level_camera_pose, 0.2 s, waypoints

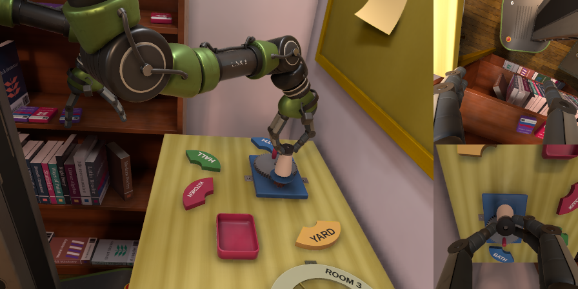R 206 405 685, -2 100 -1, -99 -3 -14, 21, tips 0 -21 145, 12 18 146, -12 17 146. L -310 426 809, 9 100 3, -95 10 -28, 126, tips 0 75 145, 12 -74 147, -12 -74 147. Camera 1339, 4 51 86, 100 -7 0
R551601421498600499401497486021t500500500i500500500m500500500 L422606452509600503405510472126t500500500i500500500m500500500

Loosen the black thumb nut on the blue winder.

R552601421500600500408500460007t500516495i500491497m500491497
